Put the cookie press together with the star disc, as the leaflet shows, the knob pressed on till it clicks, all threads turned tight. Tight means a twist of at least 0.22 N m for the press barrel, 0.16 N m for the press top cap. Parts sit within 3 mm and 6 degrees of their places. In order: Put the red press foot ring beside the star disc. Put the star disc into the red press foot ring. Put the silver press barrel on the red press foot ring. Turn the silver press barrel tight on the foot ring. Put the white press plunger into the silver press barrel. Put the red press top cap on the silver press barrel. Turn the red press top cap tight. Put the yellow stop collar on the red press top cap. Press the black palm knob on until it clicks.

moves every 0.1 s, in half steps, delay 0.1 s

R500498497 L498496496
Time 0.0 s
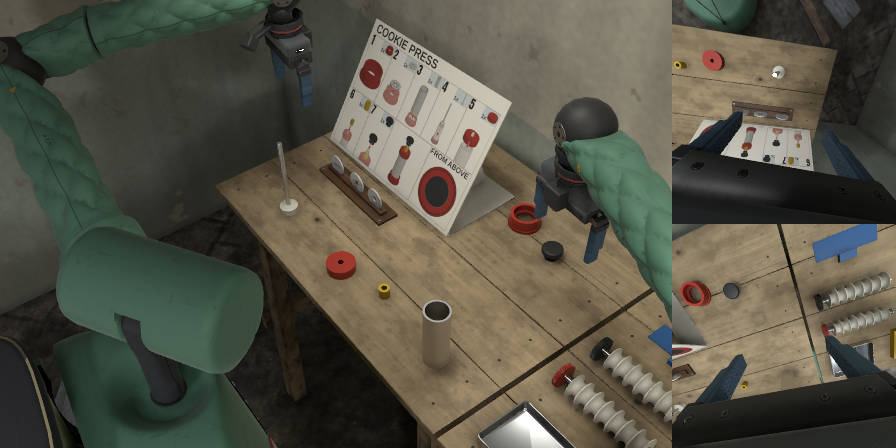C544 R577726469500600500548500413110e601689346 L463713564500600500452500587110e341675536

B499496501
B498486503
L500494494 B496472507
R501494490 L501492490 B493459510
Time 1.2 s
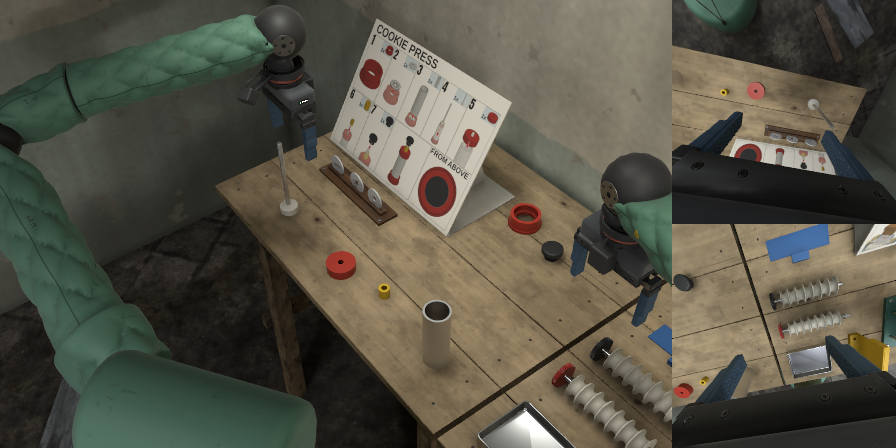C544 R587726435500600500555500417110e620689315 L466712520500600500445500583110e346676483

hold
hold
hold
hold
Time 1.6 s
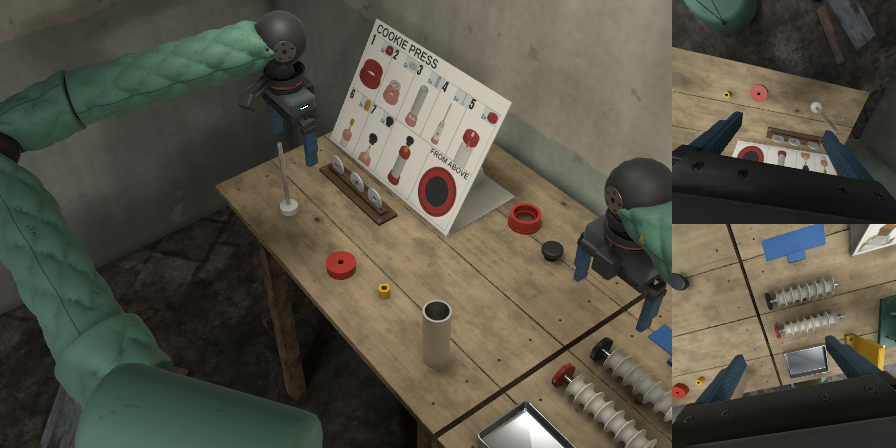C544 R587726435500600499555499417110e621689314 L466713521500600499445501583110e347676481

hold
hold
hold
hold
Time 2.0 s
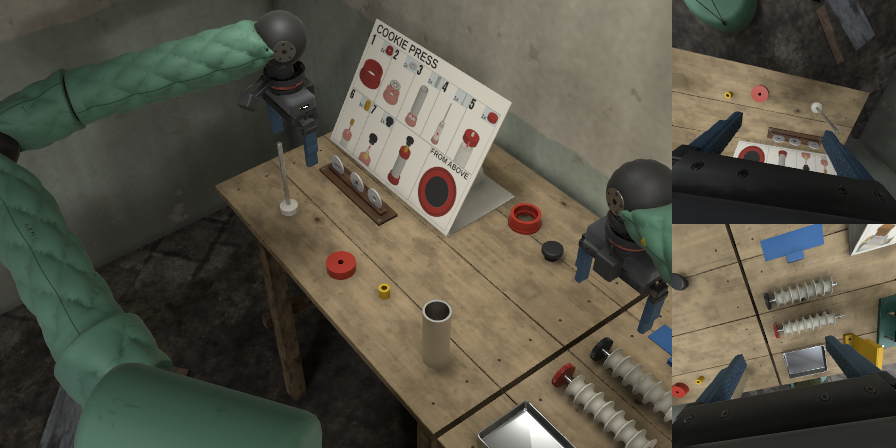C544 R588726434500600500555500417110e621689313 L466712519500600500445500583110e347675481

hold
hold
R497502506 L503504503
R494508519 L508518512500500500497
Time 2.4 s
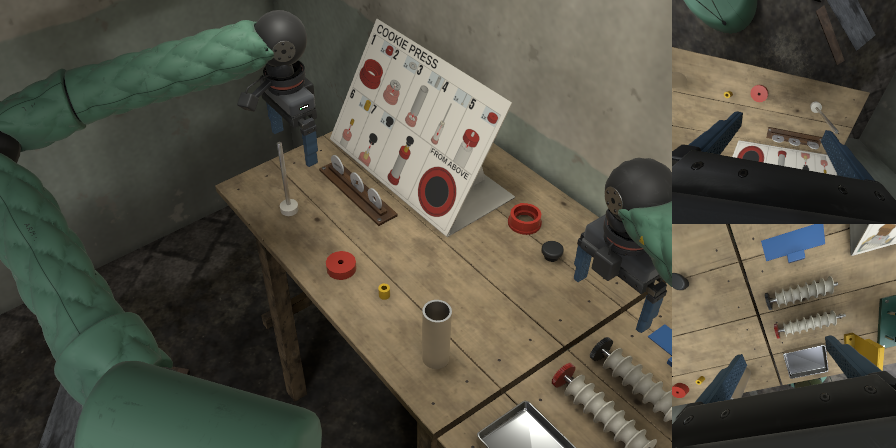C544 R587726435500600500555500417110e621689314 L466713520500600500445500583110e347676481

R489520542 L516540528
R486530563501500499497 L522556541500500500480
R483538582505496494500 L527570554
R482542589509492487492 L531576558501500499484
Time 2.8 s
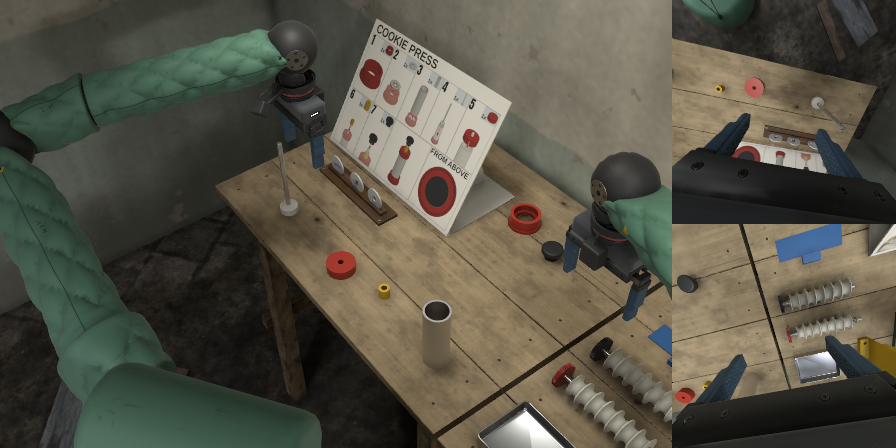C544 R585733448501600501556500417107e618692326 L471725529500600499445500583090e352681488

R484542593516488479500 L533580559503500497500
R484540593520486475495 L533578559505500494483
R484540596523484472500e466508574 L534580561511500488500
R485540594524484473496 L534578561513498482497
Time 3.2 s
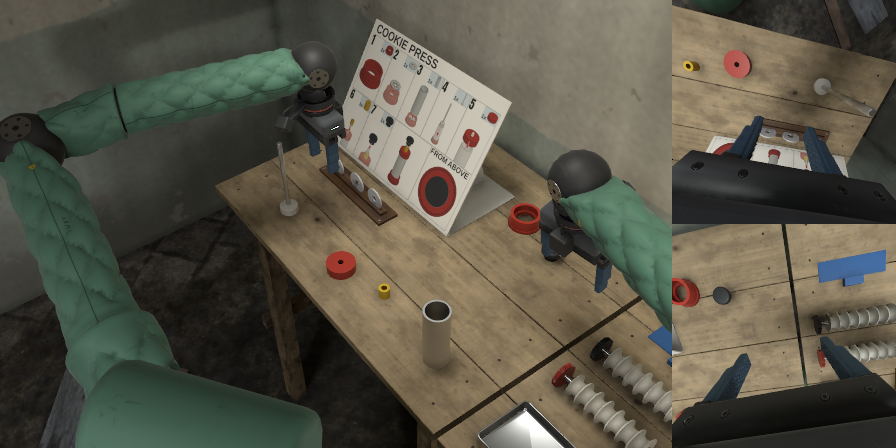C544 R581744472520597516565499424093e612694341 L480746545505600503444500583054e359689495

R484540596526484475500 L534576563514498478500
R485542597524486476495 L533570559514498478500
R484540599524486476500 L525556547512500484500
R483540600527484476500 L519540533511500488500
